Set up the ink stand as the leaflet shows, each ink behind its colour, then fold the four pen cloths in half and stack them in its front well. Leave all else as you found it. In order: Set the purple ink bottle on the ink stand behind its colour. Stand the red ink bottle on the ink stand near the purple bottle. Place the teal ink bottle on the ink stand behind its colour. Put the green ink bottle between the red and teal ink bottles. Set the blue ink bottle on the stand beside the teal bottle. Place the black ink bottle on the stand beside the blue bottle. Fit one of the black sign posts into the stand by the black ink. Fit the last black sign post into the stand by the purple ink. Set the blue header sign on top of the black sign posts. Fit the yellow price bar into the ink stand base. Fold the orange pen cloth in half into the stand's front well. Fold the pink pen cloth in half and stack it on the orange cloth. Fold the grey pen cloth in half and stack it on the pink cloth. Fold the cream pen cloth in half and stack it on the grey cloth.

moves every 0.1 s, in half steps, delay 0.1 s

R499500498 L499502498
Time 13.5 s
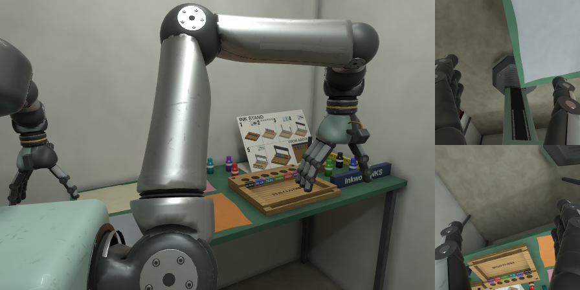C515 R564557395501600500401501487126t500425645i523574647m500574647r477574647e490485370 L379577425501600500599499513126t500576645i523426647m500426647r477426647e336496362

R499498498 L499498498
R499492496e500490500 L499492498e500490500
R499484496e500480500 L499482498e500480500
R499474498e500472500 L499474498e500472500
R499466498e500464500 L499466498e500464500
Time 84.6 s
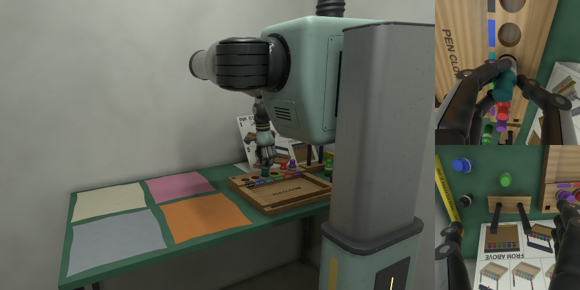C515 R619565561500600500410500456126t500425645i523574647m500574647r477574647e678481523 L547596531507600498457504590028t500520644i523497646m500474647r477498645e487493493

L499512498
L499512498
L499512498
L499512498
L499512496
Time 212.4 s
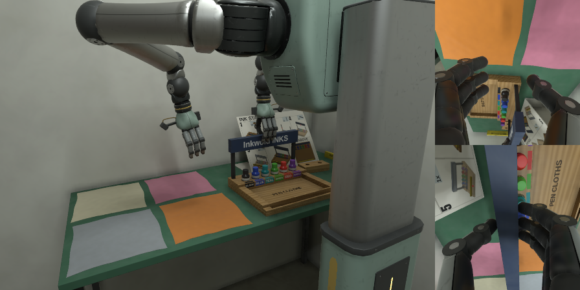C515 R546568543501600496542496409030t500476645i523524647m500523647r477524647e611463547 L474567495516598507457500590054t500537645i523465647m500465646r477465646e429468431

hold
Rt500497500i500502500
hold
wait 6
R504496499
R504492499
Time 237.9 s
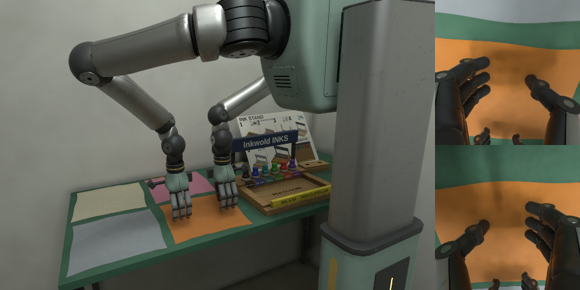C515 R500612480500600500540500408050t500465645i523533647m500533647r477533647e555506513 L462613463500600500461500592049t500534645i523467647m500467646r477468646e427492418

R503514501 L503516497
R502510499 L503512497
R502508499 L502506499
R502508499 L502504499
R502506499 L502504499
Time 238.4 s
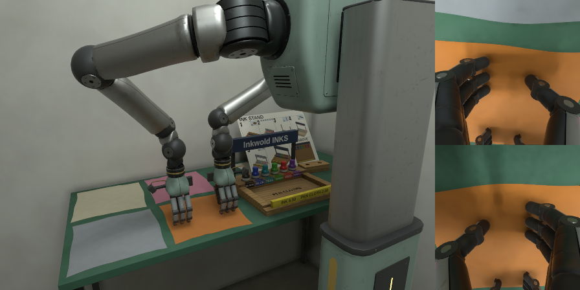C515 R500615480500600500540500408050t500465645i523533647m500533647r477533647e555507513 L462616463500600500461500592049t500534645i523467647m500467646r477468646e428494419

R502506499 L502506499
hold
Ri500501500 L502506499
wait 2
Rt500503500i500496500m500496500r500496500 Lt500497500i500503500m500503500r500503500
Rt500505500i500495500m500495500r500495500 Lt500495500i500505500m500505500r500504500
hold
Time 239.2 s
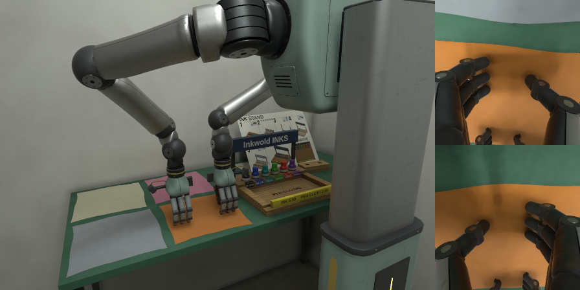C515 R500616480500600499540500408049t500465645i523532647m500532647r477532647e555508512 L462616463500600500461500592048t500534645i523468646m500468646r477468646e428494420

R503506501t500505500i500495500m500495500r500494500 L502504499t500495500r500504500
Rt500505500i500495500m500494500r500494500 Lt500495500i500505500m500505500r500504500
Rt500505500i500495500 Lt500495500m500505500r500504500
Rt500505500i500495500m500494500r500494500 L502506499t500495500i500505500r500504500
Rt500505500i500495500m500494500r500494500 Lt500495500m500505500r500504500
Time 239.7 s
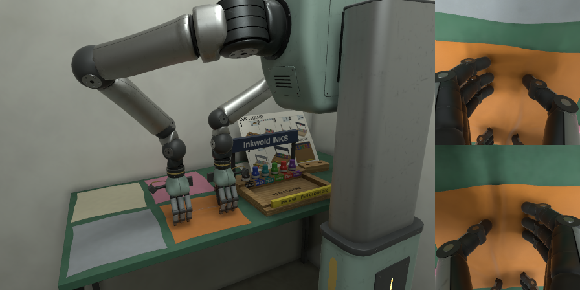C515 R500616480500600499540500408041t500469645i523527647m500527647r477528647e555508512 L462616463500600500461500592038t500530645i523469647m500474646r477474646e428494419

Rt500505500i500494500m500494500r500493500 Lt500494500i500501500m500505500r500504500
R503506503t500506500i500494500m500494500 Lr500504500
Rt500506500i500494500m500493499r500498499 L502506499t500497499m500504500r500504500
R501506504502502499500t500506500i500494500m500493499r500498499 Lt500499499i500501500m500504500r500504500
Rt500506500i500494500m500493500 Li500501500m500504500r500504500
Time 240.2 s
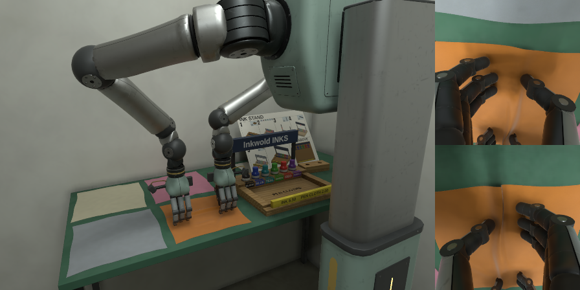C515 R500615480499600499540500408029t500474645i523519647m500521647r477525647e556508513 L462616463500600500461500592030t500527645i523467647m500480646r477479646e428494419

Rt500506500i500494500m500495500 L504504499m500504500r500504500
Rt500502500i500493500m500495500 Lm500505500r500504500
Rt500501499i500493499m500494500 L502504499r500504500
R504506501i500498499m500494500 L502506499i500499500m500505500r500504500
Rm500494500 Lm500501500r500504500
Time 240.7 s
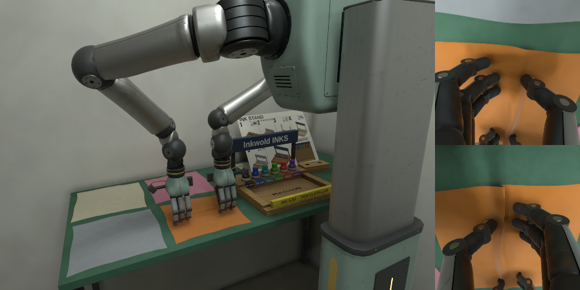C515 R500615480500600500539500408019t500476646i523516648m500513647r477524647e555508512 L462616463500600500461500592027t500527645i523469646m500482647r477484646e428494420

Rm500494500 Lr500504500
Rm500494500 L501504502r500504500
Rt500504499i500498499m500497498r500498499 Lr500504500
Rt500512496i500493498m500493497r500493498 L503506501r500504500
Rt500519493i500490496m500490495r500489497 Lr500504500
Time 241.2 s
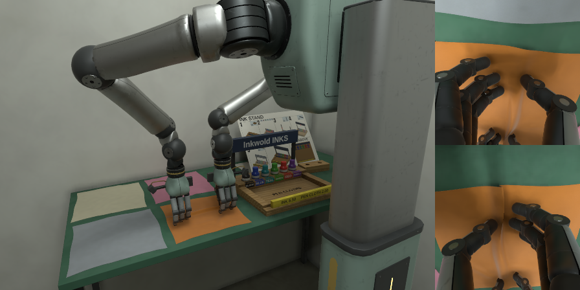C515 R500616480500600500539500408013t500478645i523515646m500508647r477524646e555508512 L462616463500600500461500592027t500527645i523468646m500482647r477490646e428494419

Rt500520492i500489496m500490496r500489497 Lm500500501r500504500
R502504499i500491497m500492497r500491498 Lt500501500r500505500
R502504499t500512495m500491497 Lr500505500
R502506499t500512495i500496500m500490497r500496500 L501504502r500506500
Rt500513495 Lt500496499i500502500m500502499r500503499
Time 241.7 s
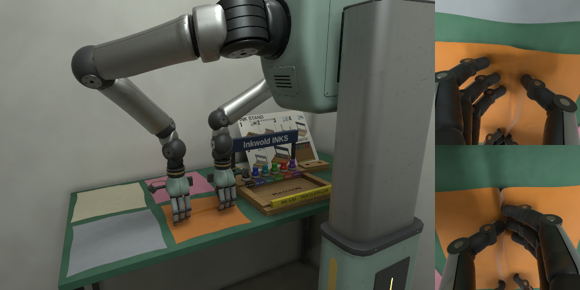C515 R500616480500600500539500408000t500488642i523502642m500505645r477511643e555508512 L462616463501600500461501592027t500528645i523468646m500483647r477493647e428494419

Rm500489497r500498500 L501506502t500488497i500507499m500507498r500506497
Rt500514494i500498499m500488496r500498499 Lt500480493i500511498m500511496r500510494
Lt500480493i500512498m500511496r500511495
Ri500498500m500487496r500498500 Lt500485494i500511498m500509497r500509496
Ri500498500 L503504501t500491497i500509498m500506498r500507498
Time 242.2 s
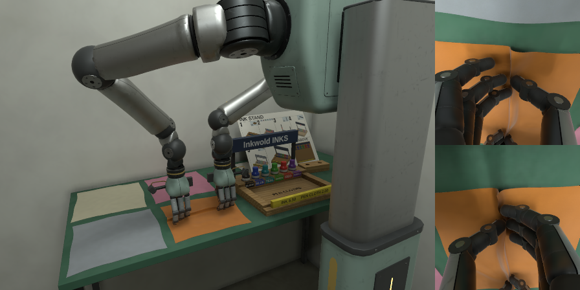C515 R500616480500600500539500408000t500489642i523500642m500505646r477508643e555508512 L462616463500600500461500592000t500510639i523477645m500493643r477502643e428494419

R504506499t500514493 L502504499t500494499i500507499m500505499r500505499
Rt500515493 L502504499t500495500m500506499r500505500
R502506499i500499500m500487495r500499500 Lt500495499i500504500
L502506499t500494499i500504500m500508498
Rt500516493i500499500m500486495 Lt500493498i500504500m500509498
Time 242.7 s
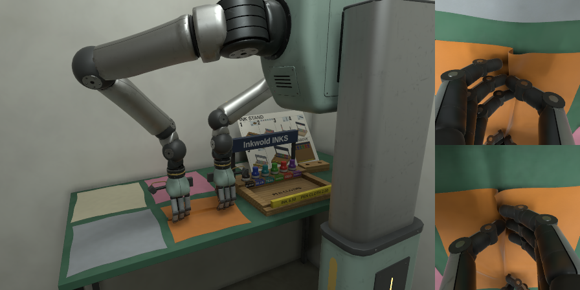C515 R500616480500600500539500408000t500488643i523499643m500505646r477507643e555508512 L462617463500600500461500592000t500506639i523485644m500494644r477508642e428494420

hold
Rr500499500 L501506497t500492497i500503500m500510497
Rt500516492i500498499 L501506497m500511497
R503506497m500485494 Lm500511496
Rt500517492r500499499 L501506497t500492496i500501499
Li500501499m500512496
L501506497
hold
L501504497t500491496
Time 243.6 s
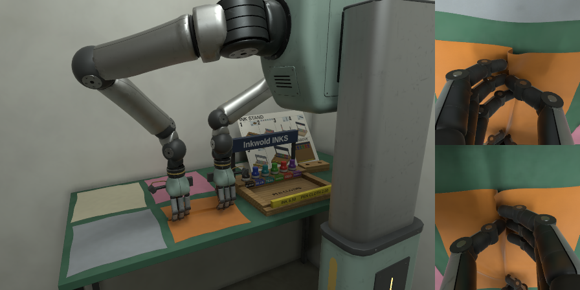C515 R500616480500600500539500408000t500489643i523497642m500505647r477505642e555508512 L462616463500600500461500592000t500505640i523490643m500494646r477509642e428494419

Rm500484494
L501506497
R503506497
Li500501500
Ri500499500
hold
R503504497 L501504497
R503498497 L501500497
R504492499r500499500 L501492497
R502484499t500517491i500499500m500483493 L501482497m500513494
R502476499 L504476499t500492496
